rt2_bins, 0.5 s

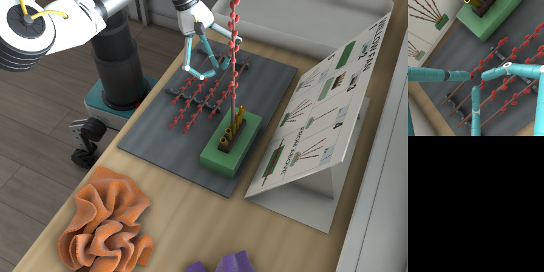R 471 -179 75, 45 -11 -89, -89 -13 -44, 22, tips 0 -17 167, 15 9 167, -15 9 168. Camera 710 -835 788, -24 53 -81, 92 38 -2

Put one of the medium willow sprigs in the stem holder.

0 118 164 105 146 191 104 223 128 128 128 128 128 128 128 128 128
